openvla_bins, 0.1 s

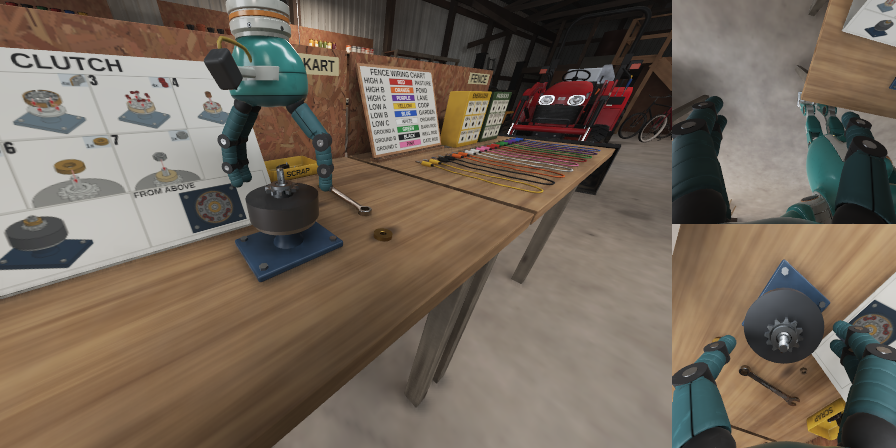R -76 -65 307, 0 87 50, -98 -10 19, 108, tips 0 -64 146, 12 61 147, -12 62 147. L -489 -131 -203, 0 87 50, 70 -36 62, 126, tips 0 75 145, 12 -74 147, -12 -74 147. Base. Head -46 30. Camera 212, 0 -87 -50

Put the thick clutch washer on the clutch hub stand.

131 123 126 128 128 128 196 128 134 128 128 122 128 128 123 128 128 128 128 128 128 128 255 128 128 128 128 128 128 128 128 128 128 128 128 128 128
